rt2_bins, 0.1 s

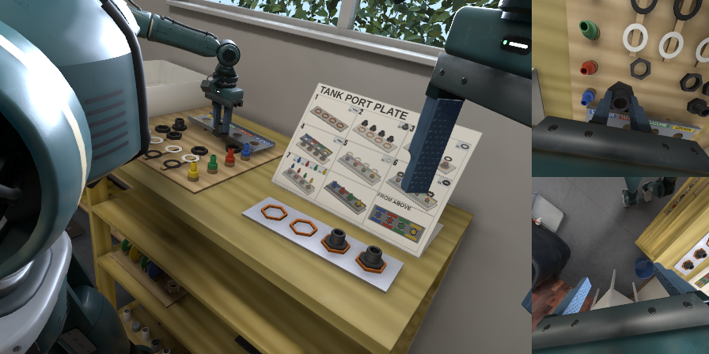R 383 -290 1226, 0 0 -100, 0 100 0, 110. L 330 567 959, 0 2 -100, -59 81 1, 30. Base. Camera 198 -449 1341, 24 85 -46, 97 -20 13

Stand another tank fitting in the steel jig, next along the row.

0 128 128 128 128 128 128 0 135 111 128 128 128 126 205 128 128 128
